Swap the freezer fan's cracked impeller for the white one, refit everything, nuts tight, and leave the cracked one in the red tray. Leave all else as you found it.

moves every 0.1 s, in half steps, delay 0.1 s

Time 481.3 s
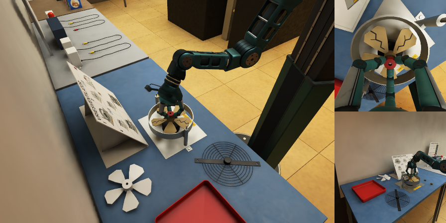C547 R496653396500600501566499575024t500479652i518510652m484509653e571602427

R498500501499382498500t500509496i488494495m514492493
R497500499499382498500t500510496i487493494m515491492
R497500499499384498500
R499500498499390498500t500508497i490495496m512493495
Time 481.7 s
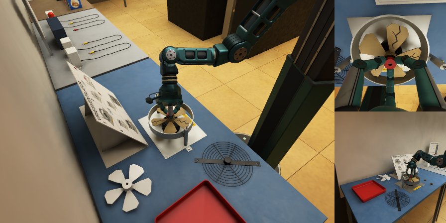C547 R496653396500600501489499599023t500479652i518510652m484509653e559595427

R499498498499426498500t500503499i497498499m504498499
R501500497499476498500t500499500i501500500m499500500
R501500497500540500500t500499500i501501500
R502500499500588500500t500498500i502501500m499501500
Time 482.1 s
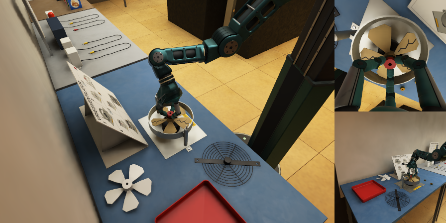C547 R496653396500600500441500581025t500479652i518511652m482510653e550588425

R502502499500612500500t500498500i503501500m499500499
R502500499500618500500t500495500i504502500m496502499
R502500499500618500500t500495500m495503499
R502500499500616500500t500503500i497498500m504498500
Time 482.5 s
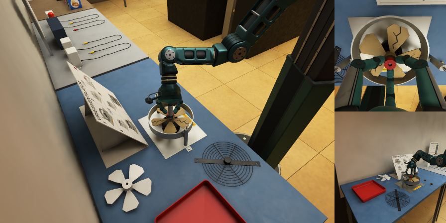C547 R496653396500600500508500600031t500476652i521512652m480511653e561597427

R502502499501616502500m504497500
R502502499501610502500
R500500500499572503500t500505500i496497500m505497500
R500500500501522502500t500501499i499499499m502499499
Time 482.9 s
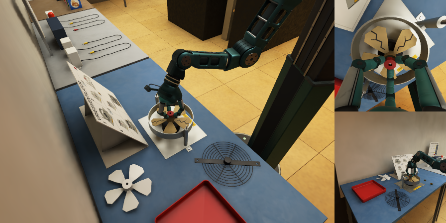C547 R496653396500600500578500563027t500478653i519511653m482511653e572602426

R500500500502460499500t500504498i493496497m507496497
R500502500502412499500t500508496i489493494m512493493
R498500501500388500500t500510496i487493494
R498500501500382500500t500510496i487492494m512493494
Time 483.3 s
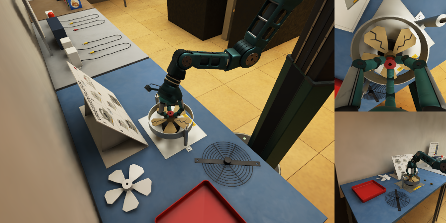C547 R496653396500600501566499575024t500479652i518511652m483510652e571602427

R497500499499382498500i487492493m513493493
R499498498499382498500
R499498498499382498500
R499500498499390498500t500508497i490494495m510494495
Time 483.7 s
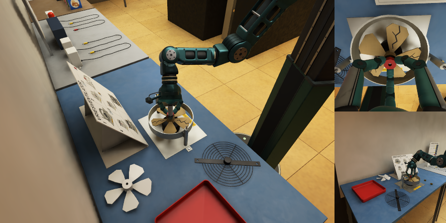C547 R496653397499600501489499599023t500479652i518510652m484509652e559595427

R501498497499428498500t500503499i497498499m503498499
R501498497499476498500t500499500i501500500m499500500
R501500497502538499500i501501500
R502500499502588499500t500498500i501501500m499501500
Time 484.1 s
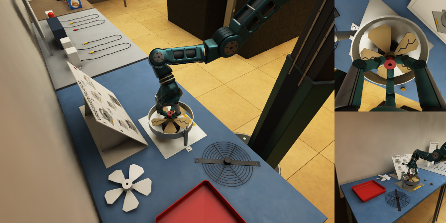C547 R496653396500600499441500581025t500479652i519511652m482510653e550589425

R503500501502614499500t500497500i502501500m499500499
R502500499500618500500t500495500i504502500m498501499
R502500499500618500500
R502502499498616501500t500503500i497498500m502499500
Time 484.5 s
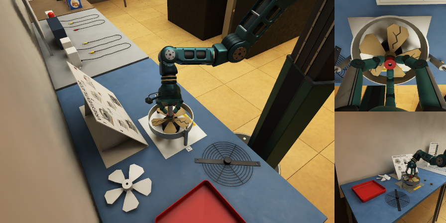C547 R496653396500600501508499600030t500475652i520512652m481511652e561597427

R500502500501616502500i496498500
R500500500501610502500
R500498500501572502500t500505500i496498500m504498500
R502500499501530502500i499500500m499500500
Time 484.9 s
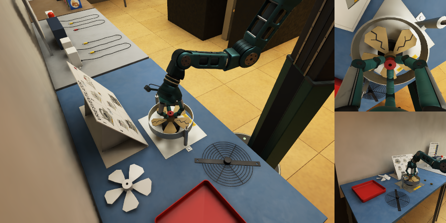C547 R496653396501600500578499563027t500478652i519511653m481511652e572602426

Rt500502500
Rt500503498i494496497m506497497
Rt500507496i488493494m511494495
Rm511494495
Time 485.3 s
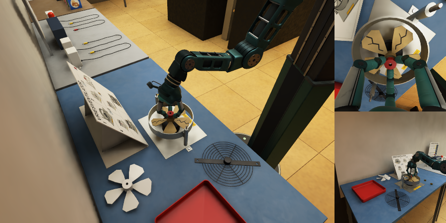C547 R496653396500600500586500552025t500479652i519511653m482511652e573603426

R500500500500492500500
R500500500500454500500m509495496
R500500500499412498500
R500500500499388498500t500507497m509495496
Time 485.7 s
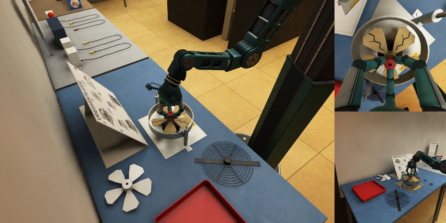C547 R496653396500600501573500568024t500480652i518510652m483510652e572603426

R500500500500382500500t500508497i488493494m511494495
R500500500500382500500t500509496i486492493m512493494
R500500500500382500500t500510496m513493494
R500500500499384498500
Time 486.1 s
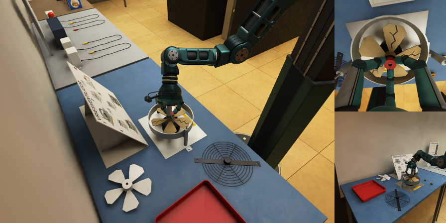C547 R496653396500600501499499600023t500480652i518510652m483510652e562598427

R499500498499390498500t500507497i489494495m510495496
R499498498499428498500t500502499i496498499m503498499
R502498499500478500500t500499500i501500500m499500500
R500500500500540500500t500498500i501501500
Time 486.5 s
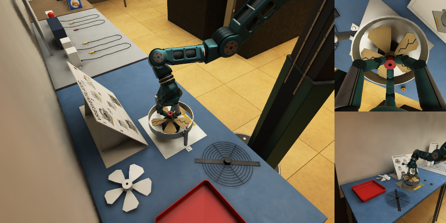C547 R496653396500600500440500580025t500479652i518511653m482510652e550588424

R500500500500588500500t500498500i502501500m499501500
R502500499500614500500t500498500i502501500m499501500
R502500499500618500500t500497500i503502500m497501499
R500500500501618502500
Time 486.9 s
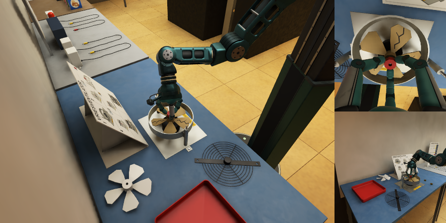C547 R496653396501600501497499600029t500477652i520512653m481511652e558595427

R500500500501616502500t500502501i497498500m502499501
R500500500499616503500m503499501
R500500500499610503500t500504501i496497500
R499500498499572503500t500501500i495497500m505497500
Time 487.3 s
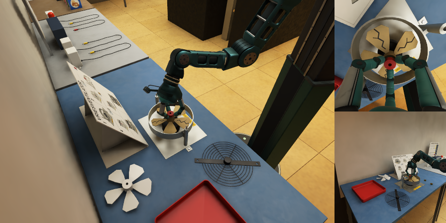C547 R496653396501600500572500570028t500477653i519511653m481511653e570602427

R501500497501522502500i499500500m502499500
R502500499502460499500t500505498i494497497m506497497
R500500500502412499500t500510496i489494494m510494494
R498500501500388500500t500513495i485491492m513492493
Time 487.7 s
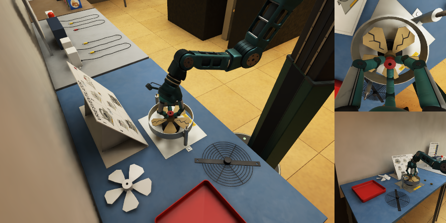C547 R496652396500600501573499568025t500478653i518511653m483510652e572603426

R497500499500382500500t500512495
R497500499499382498500m512493494
R499500498499382498500
R499500498499384498500
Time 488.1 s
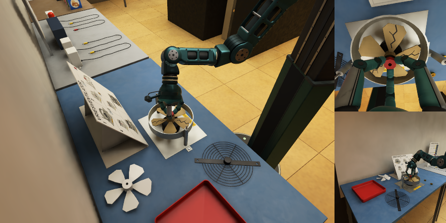C547 R496653397500600501499499600023t500479652i517510652m484509652e562598427

R499498498499390498500t500509497i490494495m509495496
R501498497499426498500t500503499i496498499m503498499
R501500497499476498500t500499500i501500500m499500500
R501500497502540499500t500499500i501501500
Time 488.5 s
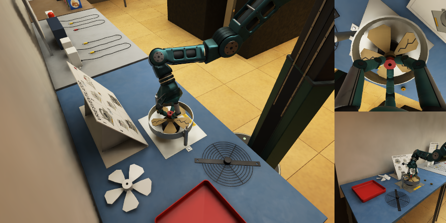C547 R496652396500600499441500580024t500479653i518510653m483510652e550589425

R502500499502588499500t500498500i502501500m499501500
R502500499502614499500t500497500i502501500m499501500
R502500499500618500500t500495500i505503500m496502499
R502500499501616502500
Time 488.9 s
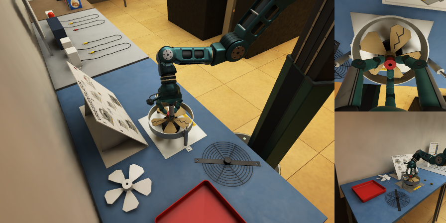C547 R496652396501600501497499600030t500476653i520511653m481511653e558595427

R503502501501618502500t500504500i496498500m503498500
R500500500501618502500i495497500m503498501
R500500500499610503500t500506500
R500500500499570503500t500501500i495497500m504497500
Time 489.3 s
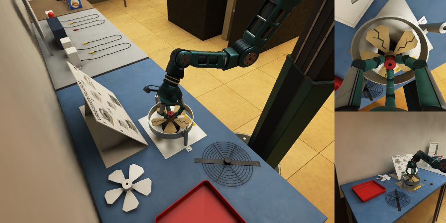C547 R496652396501600500572499569028t500478653i519511653m481511653e570602427

R502500499500530500500i499499499m503498499
Rt500505498i493496497m506497497
Rt500510496i489494494m509495495
Ri489493494
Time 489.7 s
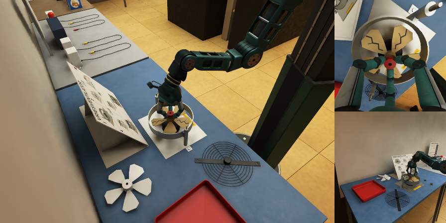C547 R496652396500600500586500552025t500479653i518511653m483510653e573603426

Rm509495496
R500500500501492502500
R500500500500454500500
R500500500500412500500
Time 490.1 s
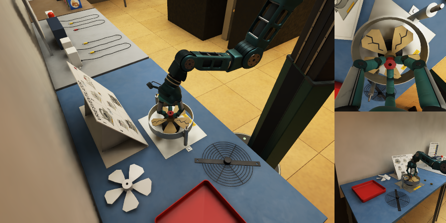C547 R496653396500600500583500556024t500479653i518510653m483510652e573603426

R500500500500388500500
R500500500500382500500t500510496i489493494m509494495
R500500500499382498500t500511495i487492493m511493494
R499500498499384498500t500512495i486491493m512493494
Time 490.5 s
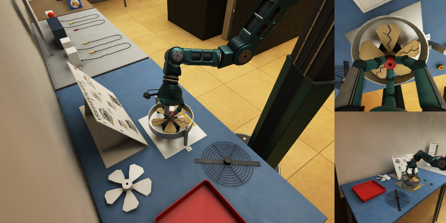C547 R496653396500600501519499598023t500480652i518510652m483510652e566600427

R499500498500382500500i486491493
R499500498500390500500t500509497i489493495m509494496
R499498498499428498500t500503499i496498499m503498499
R501500497499478498500t500499500i501500500m499500500
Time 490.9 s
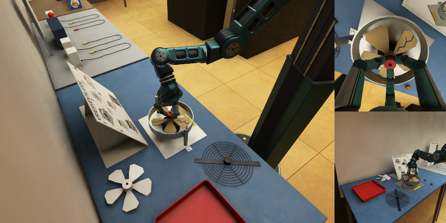C547 R496652396500600500445500583023t500480653i518510653m483510652e552590425

R499500498502540499500t500498500i501501500
R502500499503588501500i502501499m499501499
R502500499501614502500t500498500i502501500m499501500
R502500499499618503500t500495500i505503500m496502500
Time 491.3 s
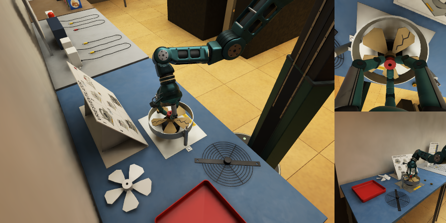C547 R496652396501600501476500597028t500477653i519511652m481511652e554592426

R500500500500618500500i504502500
R500502500500618500500t500504500i497498500m502499500
R500502500501618502500m504497500
R500500500501610502500
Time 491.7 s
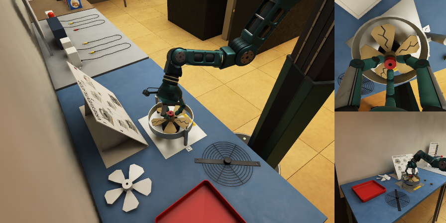C547 R496653396501600500556499583032t500476653i521512653m479512653e567600427

R500498500502572504500t500501500i495497500m504497500
R500498500501522502500t500500499i499500499m505497500
R500500500501460502500t500505498i494497497m505497497
R498502501500412500500t500510496i489494494m509495495
